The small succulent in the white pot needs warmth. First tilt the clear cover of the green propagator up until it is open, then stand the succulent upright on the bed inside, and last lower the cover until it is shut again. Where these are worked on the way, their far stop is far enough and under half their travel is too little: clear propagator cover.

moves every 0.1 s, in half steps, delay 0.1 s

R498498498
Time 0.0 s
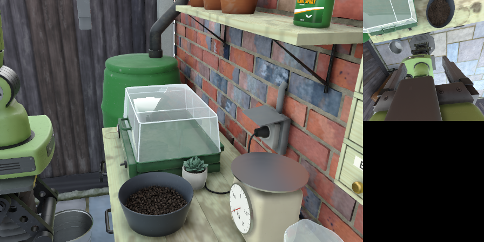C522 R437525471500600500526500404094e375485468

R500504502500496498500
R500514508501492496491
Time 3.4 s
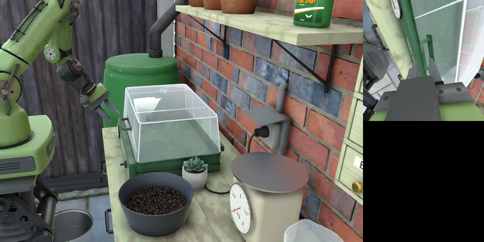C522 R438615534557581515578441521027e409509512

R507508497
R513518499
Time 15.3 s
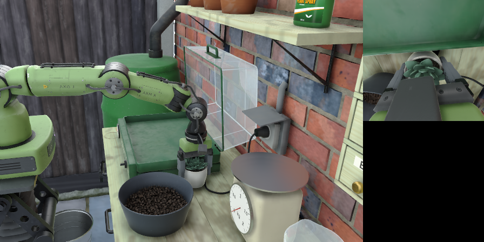C522 R512646484500600500593500536083e451562478

R497404497
R497408497
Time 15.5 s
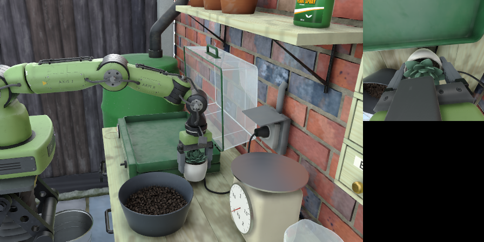C522 R512637484500600500593500536083e451555477

R496430499e495472503
R498452500e497488505
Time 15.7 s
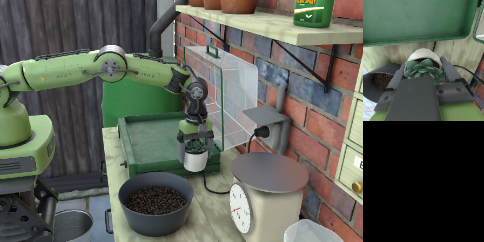C522 R512630484500600500593500536083e450549477

R496476501e501500504
Re502502502
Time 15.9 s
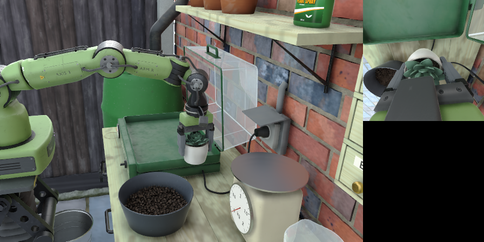C522 R512623484500600500593500536083e449547478

hold
R498496498
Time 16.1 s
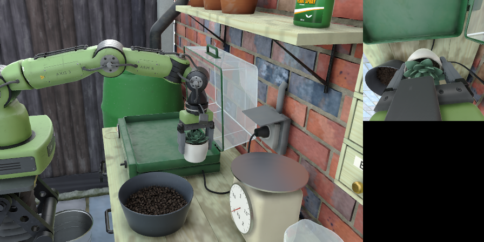C522 R512622484500600500593500536083e449547478

hold
hold
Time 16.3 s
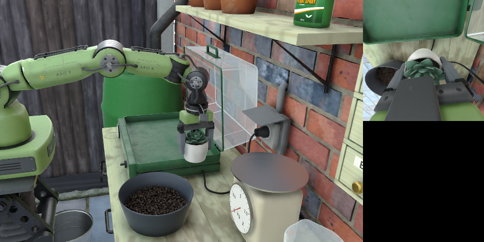C522 R512622484500600500593500536083e449547478

hold
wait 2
R496498499
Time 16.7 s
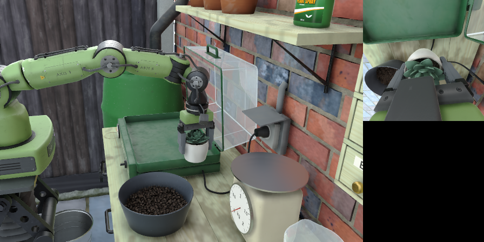C522 R512622484500600500593500536083e449548478

hold
hold
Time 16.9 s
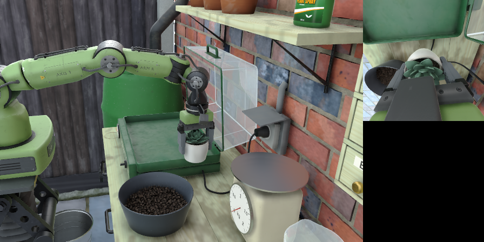C522 R512622484500600500593500536083e449548478

hold
R492494508
R485494521
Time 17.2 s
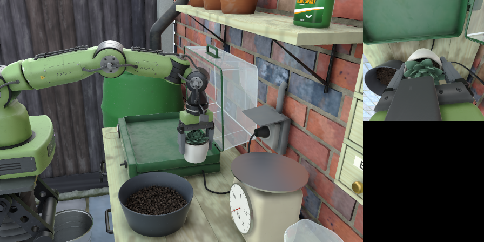C522 R512622484500600500593500536083e449548478

R474494545
R463496566
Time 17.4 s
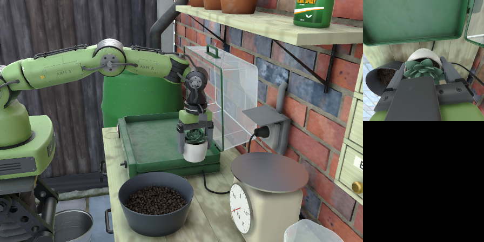C522 R511622486500600500593500536083e449546479

R455496582
R449494591
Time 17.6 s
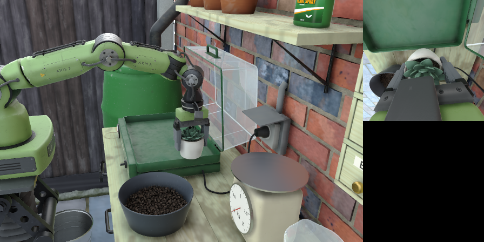C522 R508622492500600500593500536083e447542481

R448494595
R448494595
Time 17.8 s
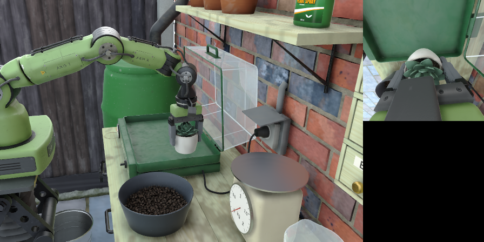C522 R503622501500600500593500536083e445539485

R451496593
R451496592
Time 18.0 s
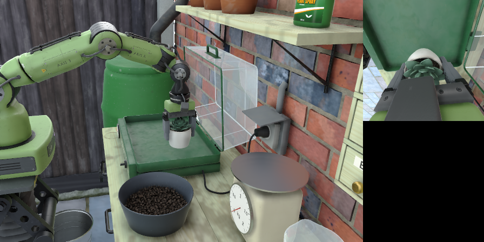C522 R499622509500600500593500536083e443536490

R454504586
R459514575
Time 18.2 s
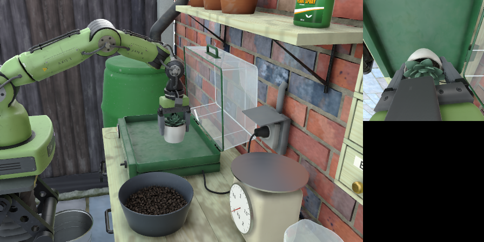C522 R494622518500600500593500536083e441535495

R470528551
R481540531
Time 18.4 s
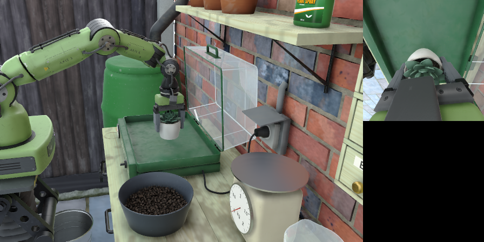C522 R489624529500600500593500536083e440536500

R491542512
R495540503
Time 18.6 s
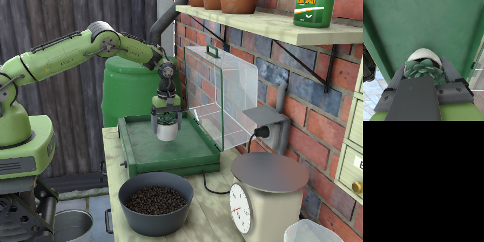C522 R487628533500600500593500536083e440539502

R498528498
R498520498500500500511
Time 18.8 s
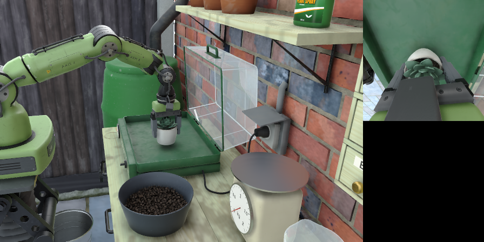C522 R486633534500600500593500536083e440541503

R498508498
hold
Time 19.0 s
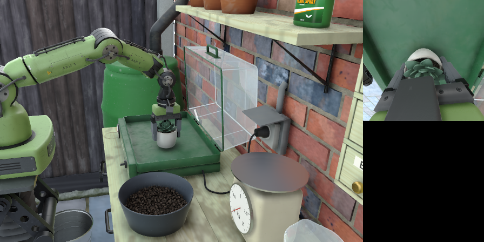C522 R486636534500600500593500536083e441543503

hold
hold
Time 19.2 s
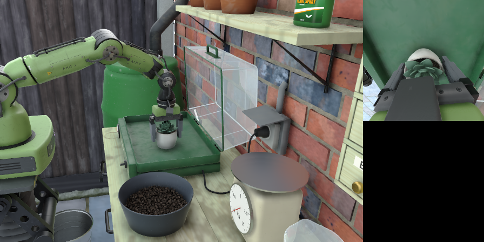C522 R486636534500600500593500536094e441544503

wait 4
R499498496
hold
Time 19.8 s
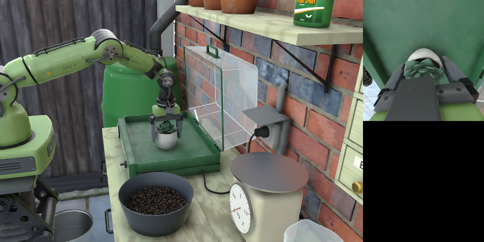C522 R486636534499600500593501536094e441544503

hold
hold
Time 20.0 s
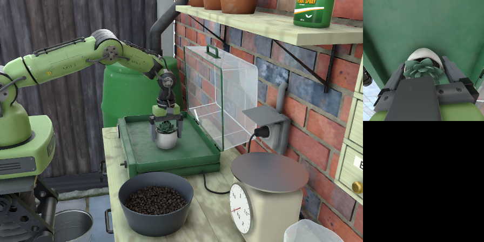C522 R486636534499600500593501536094e441544503

R498484498
R498470498
R498444498
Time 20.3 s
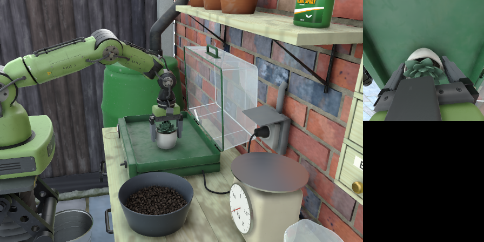C522 R486635534499600500593501536094e441543503

R497422497
R498400498500500498500
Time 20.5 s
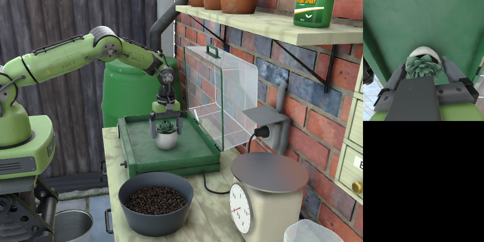C522 R486631534499600500593501536094e440540503

R498392498500500498496
R504388501504500493500
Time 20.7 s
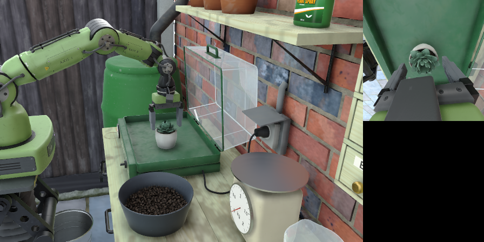C522 R486624534500600500593500536094e438534502

R508390508506502483484e472444490
R513400513508502473500
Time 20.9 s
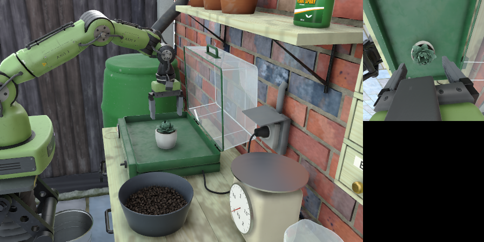C522 R486613534501600500593499536094e435528501

R515408518509504469475
R518416520512504466500
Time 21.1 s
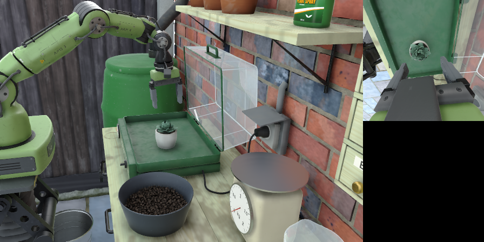C522 R488602535508600503593491535085e431522500

R518422522512502464491
R520424521512502464500
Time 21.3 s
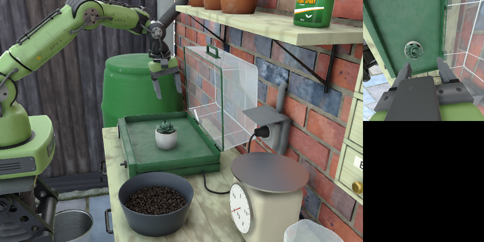C522 R490591538523597507591476533068e428516498

R518422520512504464490
R518422520512504464500
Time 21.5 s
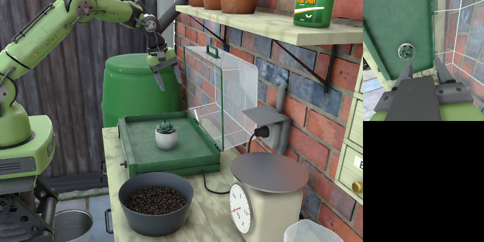C522 R492584540535593511588463531059e424511496

R518424522512502464490
R522426521512502464500
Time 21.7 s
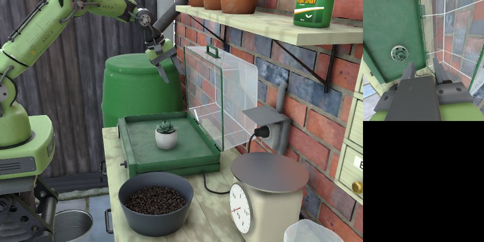C522 R494576543547587515583451528049e420507495

R526428520510504463489
R533432520510504463500
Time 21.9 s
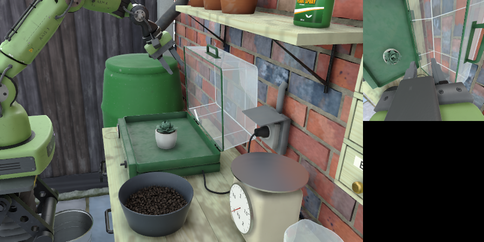C522 R496568545557580518576440525039e417504494

R540434521512502464500
R551440521512502464500
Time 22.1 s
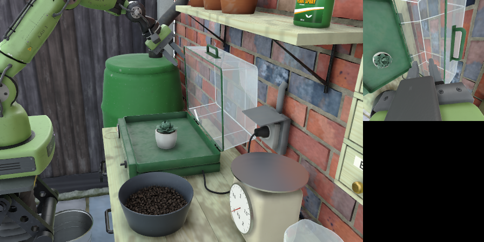C522 R499563547565574519570432523028e415503495

R561448522512504464500
R569458523512504466500e530532521
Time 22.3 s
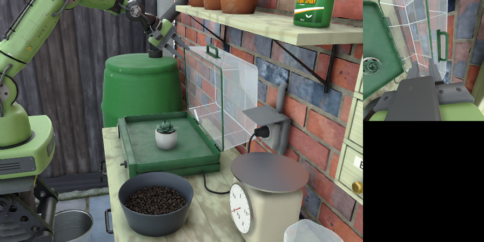C522 R505555550576561522559421518028e415504496

R571468522511502468497
R557480513508502475497
